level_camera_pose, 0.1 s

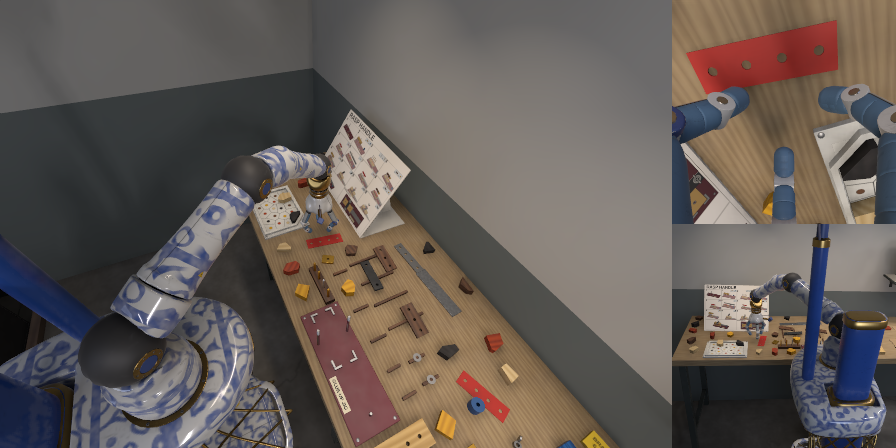R -29 791 721, 0 100 0, -91 0 42, 58, tips 0 -37 146, 32 18 146, -32 19 146. Base. Camera 842, 3 74 68, 100 -4 0
R493698430500600500409500542058t500500500i500500500m500500500 B500500500

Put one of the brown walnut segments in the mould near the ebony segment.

R506698421500600500410500543059m500501500
